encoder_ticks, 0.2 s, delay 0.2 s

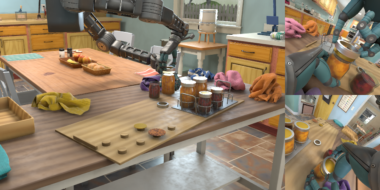R joints 83 19 -103 68 102 -109 -159, 509 -151 156, 0 -1 -100, -87 -50 1, 62, tips 15 8 124, 24 85 125, 6 86 125, -10 43 56. L joints 35 8 -57 61 96 -37 -6, 511 -147 53, -42 -72 -55, -87 50 -1, 67, tips 15 -7 124, 21 -88 125, 4 -89 125, -12 -85 122. Torso joints 465. Base. Camera -42 -1648 496, 25 92 -30, 97 -26 1
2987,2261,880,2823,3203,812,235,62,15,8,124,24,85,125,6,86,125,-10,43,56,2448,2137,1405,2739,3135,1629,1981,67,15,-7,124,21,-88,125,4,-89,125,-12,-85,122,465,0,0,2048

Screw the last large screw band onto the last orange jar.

2970,2253,876,2806,3190,825,226,47,16,30,122,23,75,125,6,75,123,-10,44,56,2449,2137,1405,2738,3135,1629,1981,51,16,-42,118,20,-69,124,4,-77,124,-12,-80,122,465,0,0,2048
